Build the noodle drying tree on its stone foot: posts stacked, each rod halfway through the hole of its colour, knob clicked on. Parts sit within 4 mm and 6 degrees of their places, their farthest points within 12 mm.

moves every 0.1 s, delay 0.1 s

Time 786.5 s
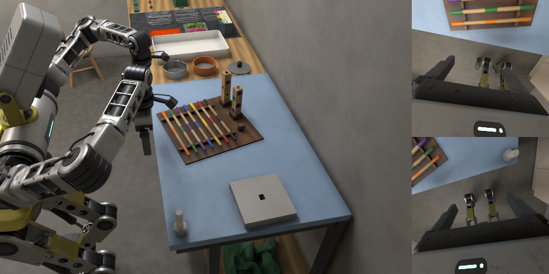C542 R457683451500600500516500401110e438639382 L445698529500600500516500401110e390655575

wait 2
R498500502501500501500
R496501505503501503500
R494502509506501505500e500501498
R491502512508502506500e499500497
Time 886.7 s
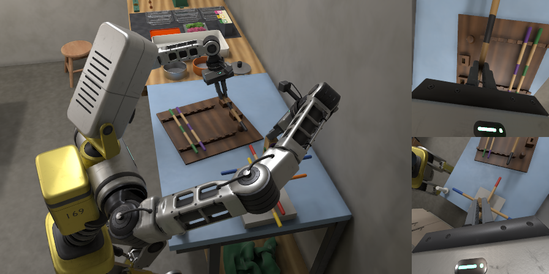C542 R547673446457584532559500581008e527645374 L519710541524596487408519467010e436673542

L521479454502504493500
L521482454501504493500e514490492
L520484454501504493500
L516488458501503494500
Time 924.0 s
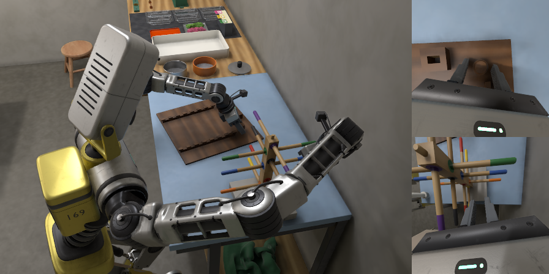C542 R572687430483590539592500540020e527650362 L539746537550586508515500401036e440689540

L500500500500500500490
L500499500500500500490
L500496500500500500490
L500491500
L500482500e501490501
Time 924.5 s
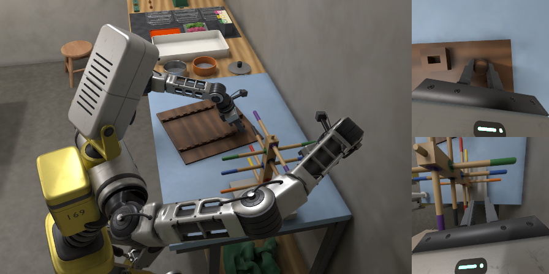C542 R572687430483590539592500540020e527650362 L539745537550586508515500401030e440689540

L500475500e499486502
L500476500
L500485500
L500492500
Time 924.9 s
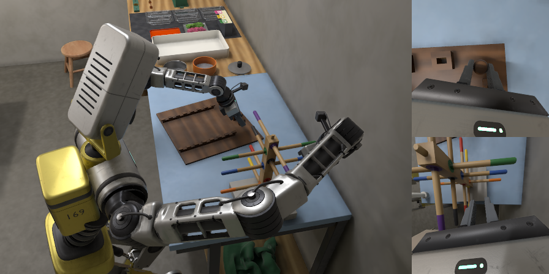C542 R572687430483590539592500540020e527649362 L539736537550586508515500401030e440684540

L500497500
hold
hold
L500495499500502500500
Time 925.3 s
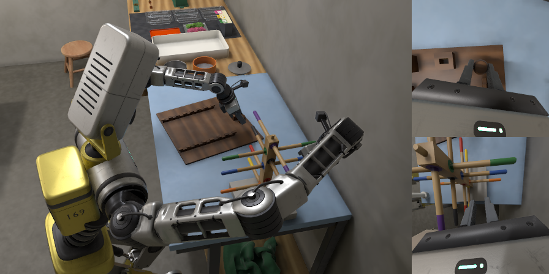C542 R572687430483590539592500540020e527649362 L539734537550586508515500401030e440684540

L500487498500503500500
L500475494500505500500
L501466490500508501500
L501458484500511500500
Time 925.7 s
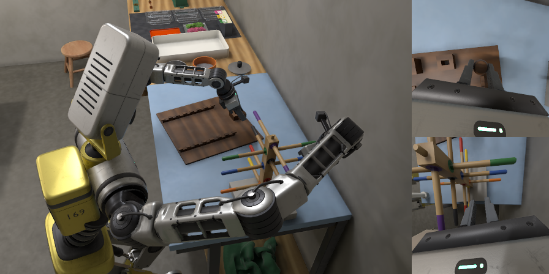C542 R572687430483590539592500540020e527649362 L539727535550586505509500400030e439682541

L501454478500512500500
L501453473500512500500e507478496
L502454470500512500500
L502457467499512500500
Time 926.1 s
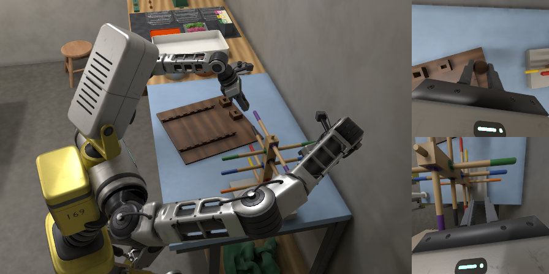C542 R572687430483590539592500540020e527649362 L539708526550586496492500400030e441674540

L501459465499512501500
L501460463500512501500
L502461461500512500500
L502463460500512500500
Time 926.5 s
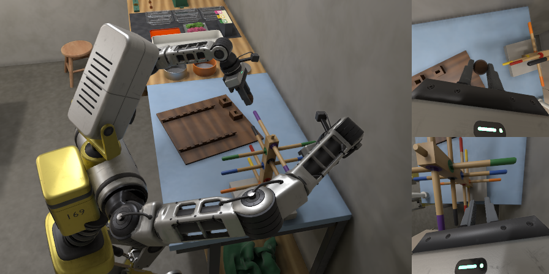C542 R572687430483590539592500540020e527649362 L540690510548587487475500403030e447667536

L502464459500512500500e516480483
L503466457500512500500e518479480
L503467456500513499500e518481479
L503469455500513499500e519482476
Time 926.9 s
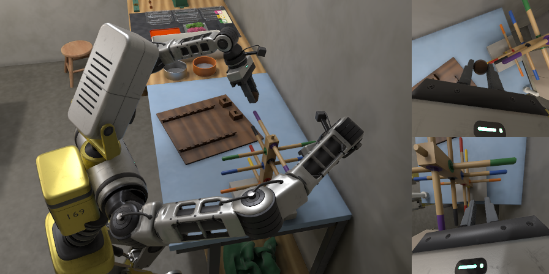C542 R571687430483590539592500540020e527649362 L541675493545587479458500409030e454659529

L503470455499512500500e518482473
L504473453499512500500
L504475452500512500500
L505479451500512500500
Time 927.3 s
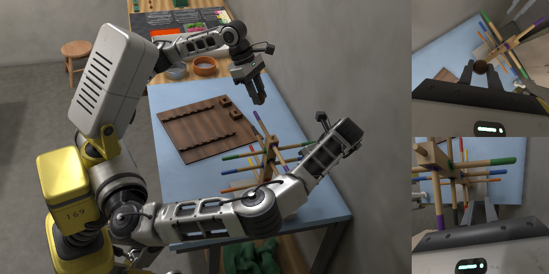C542 R572687430483591539592500540020e527649362 L543663473540587471442500419030e462651517

L506483450500512500500
L509494452500512500500
L510505457500511499500
L510515467499509499500
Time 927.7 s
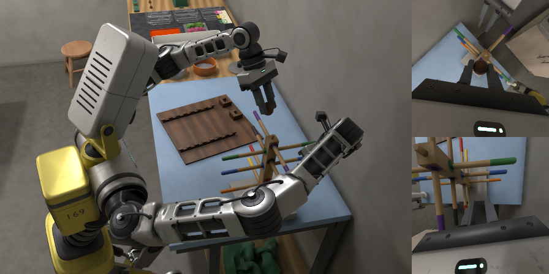C542 R572687430483590539592500540020e527649362 L546658452534587464428500430030e470647501

L508520478499507500500e508508488
L505518489500505500500
L503515495
L501509499500501500500
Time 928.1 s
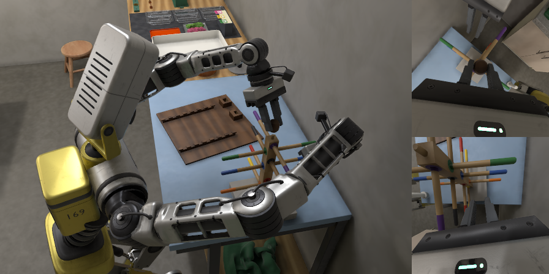C542 R572687430483590539592500540020e527649362 L549665444531587461422500438030e474649495

L500505501
L500502501
hold
hold
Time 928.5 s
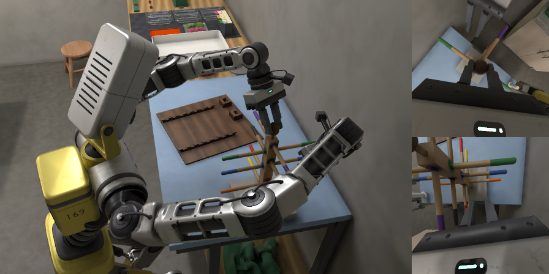C542 R572687430483590539592500540020e527649362 L549667444531587461422500438030e475651496

hold
L500501499
L500503499
L501505499
L501506500
L500506500500500499500
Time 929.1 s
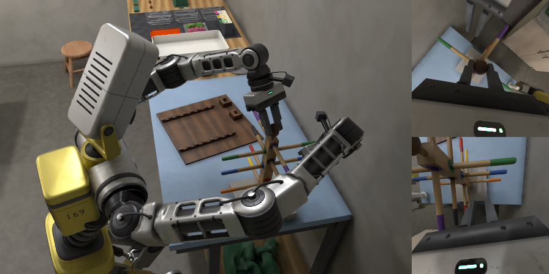C542 R572687430483590539592500540020e527649362 L549668444531587461422499438030e475652496

L500505501
L500505501
L500506500
L500507500
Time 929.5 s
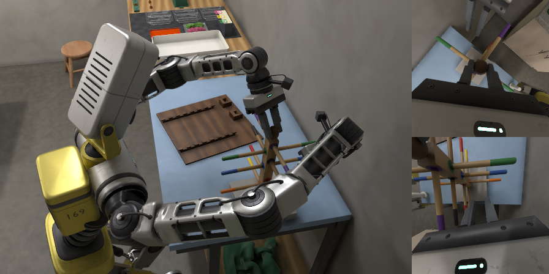C542 R572687430483590539592500540020e527649362 L549671444531586461422500438030e475653497

L500506500
L500505500
L500507500
L501510500
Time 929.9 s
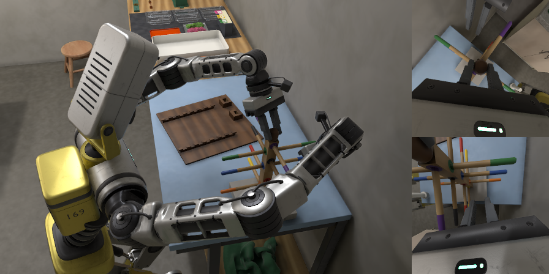C542 R571687430483590539592500540020e527649362 L549672444532586461422500438030e475655499

L501511499
L501514499
L501516500
L502519500
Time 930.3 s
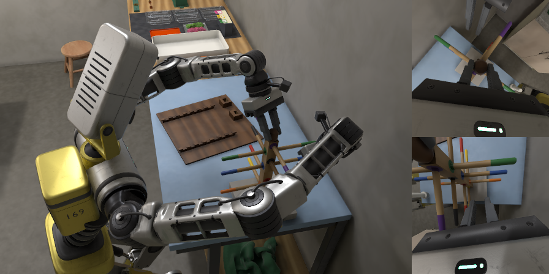C542 R571687430483591539592500540020e527649362 L549673444533586460422501438030e475655500

L502521500
L502524500
L502526500
L502527500
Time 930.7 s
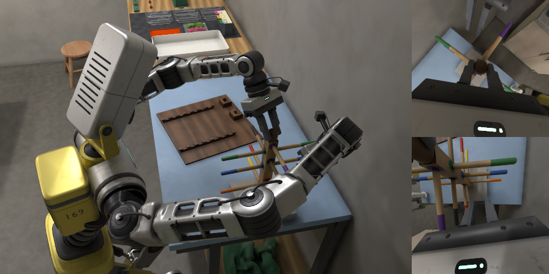C542 R571687430483591539592500540020e527649362 L549673444534584459422501437030e474656501

L502527500
L503502500500500501500
hold
L502502499500500500500
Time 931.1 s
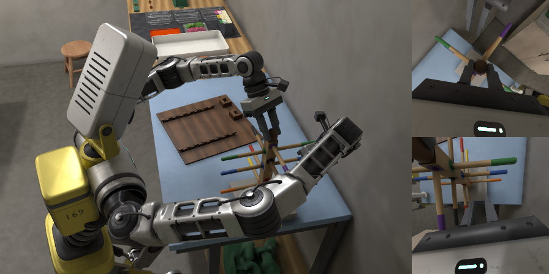C542 R571687430483590539592500540020e527649362 L549673444534584458422501437030e474657501

L500502499
hold
L501502500
hold
